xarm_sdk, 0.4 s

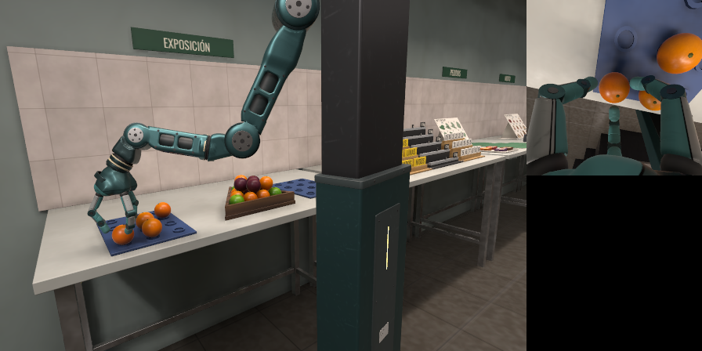R 365 385 61, 0 0 -100, -40 -92 0, 56, tips 0 -37 152, 31 18 152, -31 18 152. Base. Camera -437 603 323, 72 -66 -19, -68 -73 -4
arm.set_servo_cartesian([365.3, 384.7, 61.2, -180.0, 0.0, -23.7])
arm.set_gripper_position(320)
arm.move_thumb(0.0, -37.1, 151.8)
arm.move_index(30.9, 17.8, 151.7)
arm.move_middle(-30.9, 17.8, 151.8)
base.move(0.0, 0.0, 0.0)

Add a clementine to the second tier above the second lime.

arm.set_servo_cartesian([365.5, 385.0, 50.8, -179.9, 0.0, -23.8])
arm.set_gripper_position(288)
arm.move_thumb(0.0, -30.7, 152.6)
arm.move_index(29.9, 17.1, 152.1)
arm.move_middle(-30.1, 17.2, 152.2)
